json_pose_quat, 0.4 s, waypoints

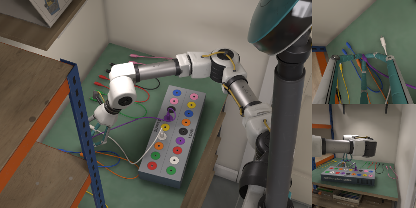R 699 -190 39, 43 25 -87, -75 -44 -50, 10, tips 0 -13 198, 10 6 198, -9 5 198. Base. Camera 89 587 1486, 24 -56 -79, -92 -39 -1
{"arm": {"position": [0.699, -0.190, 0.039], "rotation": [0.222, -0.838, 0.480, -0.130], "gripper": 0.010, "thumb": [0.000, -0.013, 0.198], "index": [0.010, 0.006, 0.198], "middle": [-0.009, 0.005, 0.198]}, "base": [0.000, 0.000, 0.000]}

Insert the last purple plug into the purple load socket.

{"arm": {"position": [0.698, -0.191, 0.042], "rotation": [0.222, -0.839, 0.480, -0.129], "gripper": 0.000, "thumb": [0.000, -0.005, 0.195], "index": [-0.004, -0.001, 0.193], "middle": [0.004, -0.001, 0.193]}}
